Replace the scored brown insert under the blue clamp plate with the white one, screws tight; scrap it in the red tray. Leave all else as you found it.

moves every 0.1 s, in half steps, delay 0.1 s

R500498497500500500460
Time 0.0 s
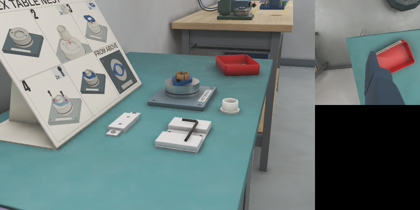C520 R598526544500600500431500428090e622404472

R497498491503494497460
R493500484507484490460
R484502474512470481460
R476504466517458474468
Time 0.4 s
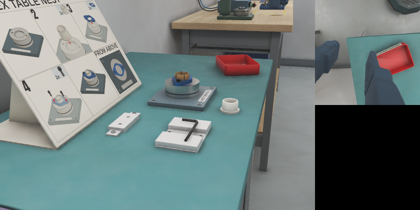C520 R597526543504600503436505423047e621403471

R468506459521446471500
R464506454523438473500
R451508447521436480500
R439510437519438489500
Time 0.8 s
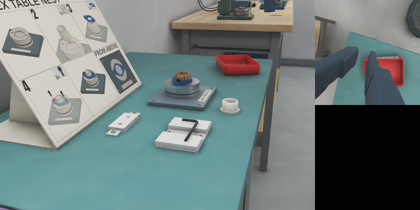C520 R591528535517596522473526407018e613399463

R425514422516446504500
R415518407509458519500
R409522394501472534500
R405524390493484542500
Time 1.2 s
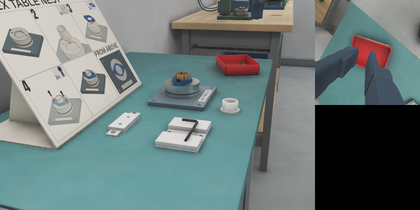C520 R575532519502593536504535407018e608394453

R413522396487492543500
R426518413486496539500
R437518423486498535500
R434520417482498534500
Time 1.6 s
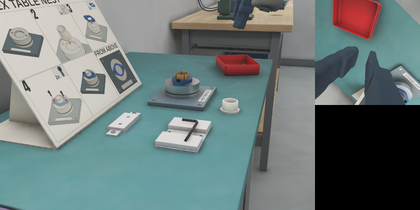C520 R558535500475593529501530405018e606392447

R420524399476496538500
R410522389472490541500
R408520389472482542500
R413516398473470536500
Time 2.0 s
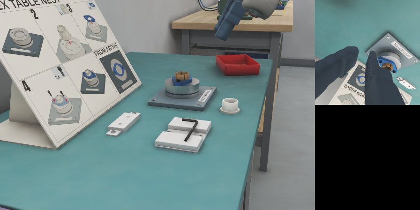C520 R541540480452587513499514401018e600395446

R425514406475458530500
R444510422481454522500
R466506445487460516500
R482502466493472511500
